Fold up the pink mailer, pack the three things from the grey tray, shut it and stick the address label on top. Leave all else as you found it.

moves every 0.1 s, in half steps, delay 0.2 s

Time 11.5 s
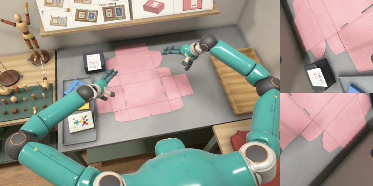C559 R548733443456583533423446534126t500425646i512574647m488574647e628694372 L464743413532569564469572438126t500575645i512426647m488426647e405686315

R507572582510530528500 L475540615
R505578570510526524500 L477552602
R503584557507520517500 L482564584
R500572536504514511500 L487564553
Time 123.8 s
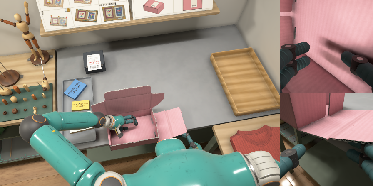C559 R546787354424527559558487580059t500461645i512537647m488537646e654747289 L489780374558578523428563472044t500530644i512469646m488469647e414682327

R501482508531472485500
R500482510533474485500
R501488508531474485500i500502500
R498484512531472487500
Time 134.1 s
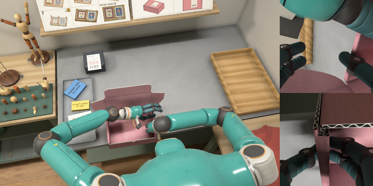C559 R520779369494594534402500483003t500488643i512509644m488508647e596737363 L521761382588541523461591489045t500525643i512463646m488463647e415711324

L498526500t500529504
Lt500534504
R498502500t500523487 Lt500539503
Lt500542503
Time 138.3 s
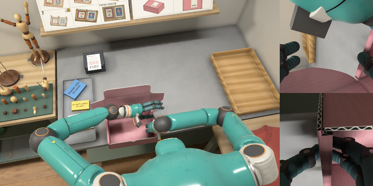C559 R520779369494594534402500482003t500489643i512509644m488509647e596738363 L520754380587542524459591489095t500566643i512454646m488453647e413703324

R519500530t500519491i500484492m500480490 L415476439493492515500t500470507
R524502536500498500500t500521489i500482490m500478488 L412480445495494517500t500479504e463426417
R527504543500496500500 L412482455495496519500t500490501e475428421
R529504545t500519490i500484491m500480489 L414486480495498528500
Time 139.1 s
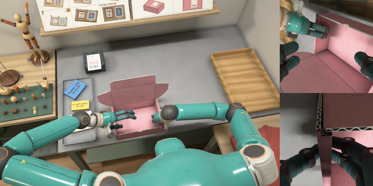C559 R529779383493594534402500479004t500488643i512509644m488509647e608732365 L484742363569567527435574480079t500550645i512453646m488453647e400671296

R529502547500496500500t500519491i500484492m500479490 L423498550497506554500
R529502547500496500500t500522488i500482490m500477488 L427498547498506550500
R529504545500496500500 L435498540498504546500e522476538
R526504539 L450500530498504534500
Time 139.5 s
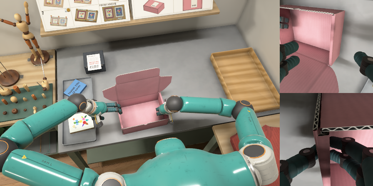C559 R535779394492594534403500476004t500488643i512509644m488509647e614729365 L466742372539589523412544482079t500549645i512453646m488453647e403664301

R521502532500498500500 L468500521500502522500
R514502523t500516493i500486493m500481491 L484502510500502512500
R510502514
R503504507t500519491i500484492m500479490
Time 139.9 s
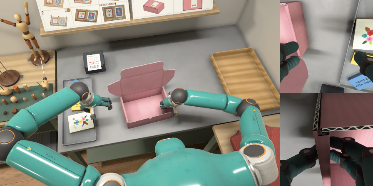C559 R540779403491594534404500474003t500488643i512509644m488509647e618726366 L454741379515596521403519484079t500549645i512453646m488453647e406661307

R502502502t500519491i500485492m500480490
Rt500519490i500484492m500479489
Rt500514494i500488494m500483492
Rm500484492
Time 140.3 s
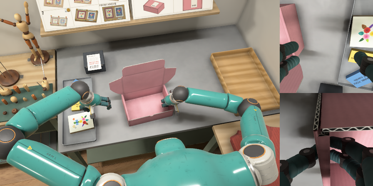C559 R541779405491594534404500473003t500488643i512509644m488509647e619725366 L453741379514597521403517485079t500549645i512453646m488453647e406661307

hold
R498504498
R499504496
hold
hold
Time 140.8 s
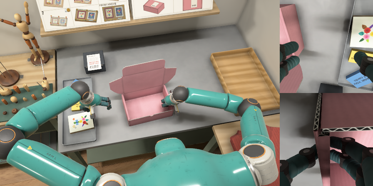C559 R541779405491594534404500474004t500488644i512509644m488509647e619725366 L453741379514597521403517485079t500549645i512453646m488453647e406661308

hold
Rt500516493i500487494m500483492 B503501500
Rt500518491i500485492m500481490 B515503500
B530506499
Rt500514494i500488494m500484492 B543508499
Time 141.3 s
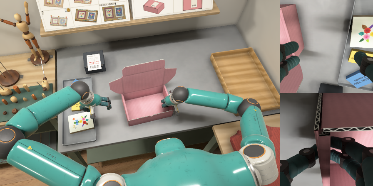C559 R541779405491594534404500474004t500488644i512509644m488509647e619725366 L453741379514597521403517485079t500549645i512453646m488453647e406661308

R496506510498500500500t500517492i500486493m500481491 B547509499
Rt500515493i500487494m500483492 B543508500
Rt500518491i500485492m500481490 B530506500
Rt500521489i500483491m500479488 B513503500
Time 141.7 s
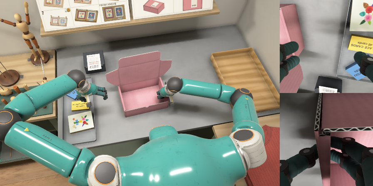C559 R535779421491594534404500474004t500488644i512509644m488509647e613725381 L447741395514597521403517485079t500549645i512453646m488453647e400661324

Rt500522488i500482490m500477488
R503502494
hold
Rt500520490i500483491m500479489
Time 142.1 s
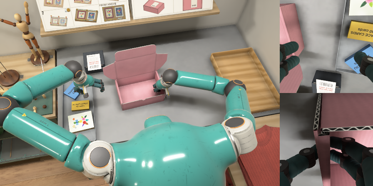C559 R532779428491594534404500474003t500488643i512509644m488509647e610725389 L444742403514597521403517485079t500549645i512453646m488453647e397661332

Rt500514494i500487494m500484492
Rt500516492i500486493m500482491
Rt500519491i500484492m500480490
Rt500522488i500482490m500478488
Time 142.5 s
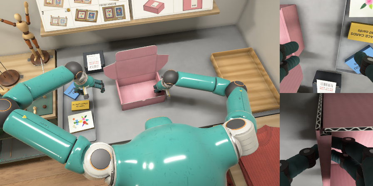C559 R532779427491594533404500474003t500488643i512509644m488509647e610725388 L444741402514597521403517485079t500549645i512453646m488453647e397661331

hold
R500500500
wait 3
Rt500519490i500483491m500480489 L493504495500510502500t500502500i500498500m500498500
R500498502t500509496i500492497m500490496 L486510488499522504500t500510500i500489500m500489500
R500488500t500499500i500501500m500501500 L475518480499540506500t500515500i500484500m500485500
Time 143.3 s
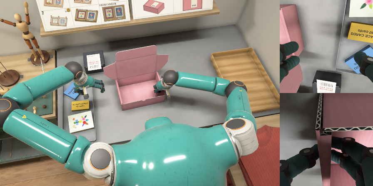C559 R532779427491594533404500474003t500488643i512509644m488509647e610725388 L444741402514597521402517486079t500549645i512453646m488453647e397661331

R500472500t500498500i500502500m500502500 L466524472496556510500
R500448500t500498500i500503500m500503500 L461528467496566512500
R504430501t500497500i500503500m500503500 L457530465496572512500i500498500
R521424495t500489501i500510501m500514499 L457530465496572512500e492506485
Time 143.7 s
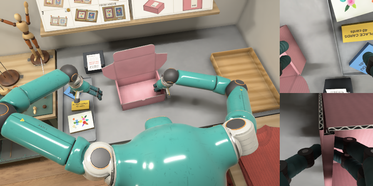C559 R532775427491594533404500474008t500486644i512512645m488511647e610724389 L438746397514598515402511519107t500563646i512438647m488439647e395663328

R540428490t500480502i500519502m500522499 L455530462496572513500e492506485
R557438489493502505500t500474501i500526501m500526499 L457528465498572514500e492508485
R565450488486506512500t500483501i500519501 L457532463498572512500e493506483
R559456496474510522500i500511500 L461528465496568512500
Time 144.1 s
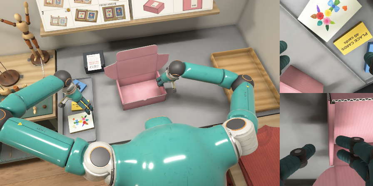C559 R538759426490594533403499474038t500471645i512525646m488527647e615716391 L429752388509599505426503567109t500564645i512437647m488438647e393665324

R548462504465512531500 L465526468496562512500
R537466510458514536500t500499500i500502500m500501500 L473520477499548508500
R532466513455516539500 L482512485499530506500
R532466513455518541500 L491506492499516504500
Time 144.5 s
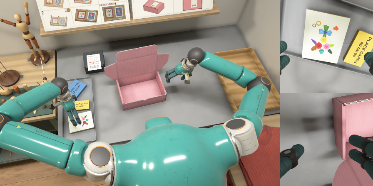C559 R550749425475596514404477484064t500459646i512540646m488541646e629711385 L420758381502600500465500594109t500564645i512437647m488438647e392666320

R530468513455518541500
R531468511455516541500
R531468511455516541500
R531468511455516539500
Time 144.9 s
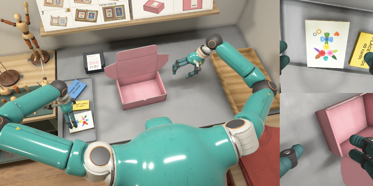C559 R556742428447584487415448509065t500458646i512540647m488541646e634712381 L419760379500600500475500597109t500564645i512437647m488438647e391667319

R531470509455516539500
R529472509457516538500
R527474508460516536500
R517480505469510527500
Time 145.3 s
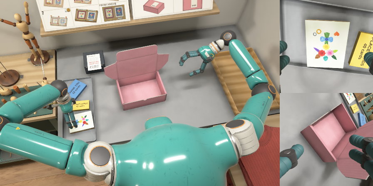C559 R562734430423556470436434539065t500458646i512540647m488541646e634716379 L419760380500600500475500597109t500564645i512437647m488438647e391667319

R512488502481506517500
R506494501491504507500
hold
R498500500500500500500
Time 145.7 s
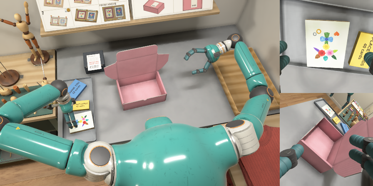C559 R566730431413535467452434557065t500458646i512540647m488541646e633720378 L419759380500600500475500597109t500564645i512437647m488438647e391667319

hold
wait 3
R500498502
hold
R500500500
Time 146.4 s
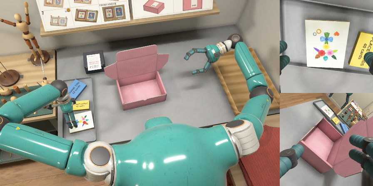C559 R566730431412535467452434558065t500458646i512540647m488541646e633720378 L419759380500600500475500597109t500564645i512437647m488438647e391667319

hold
hold
L500514500
L500530500
L498552500
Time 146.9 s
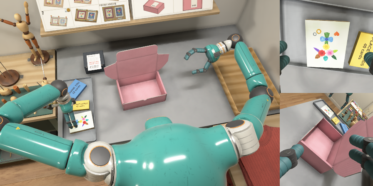C559 R566729431412535467452434558065t500458646i512540647m488541646e633720378 L419760380500600500475500597109t500564645i512437647m488438647e391667319

L498566502
L498570500
L498564500
L500552500e506518523
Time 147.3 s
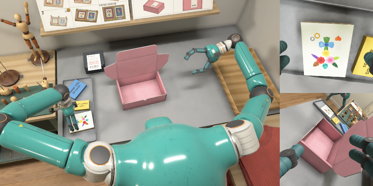C559 R566730431412535467452434558065t500458646i512540647m488541646e633720378 L418770380500600500475500597109t500564645i512437647m488438647e391671323

L500540500500500498500
L500526500
L500518498
hold
